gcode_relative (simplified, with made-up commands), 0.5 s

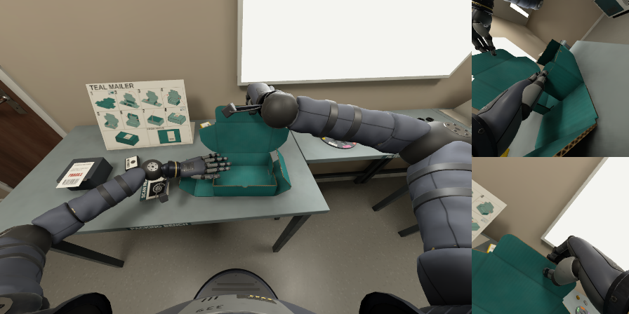R 604 -50 1128, 54 8 -84, 84 9 54, 2, tips 15 35 124, 21 53 125, 3 50 125, -12 49 122, -27 55 109. L 513 105 867, 33 -44 -84, -8 87 -49, 26, tips 49 -106 74, 27 -144 97, 4 -150 106, -18 -144 98, -40 -123 85. Base. Head 0 48. Camera 127 0 1411, 67 0 -74, 0 -100 0

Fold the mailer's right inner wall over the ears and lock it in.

T1 G91 G1 X-45.3 Y-1.0 Z-0.7 A0.0 B-10.7 C-0.3 S0.0
T2 G91 G1 X0.0 Y0.0 Z0.0 A0.0 B0.0 C0.0 S28.5
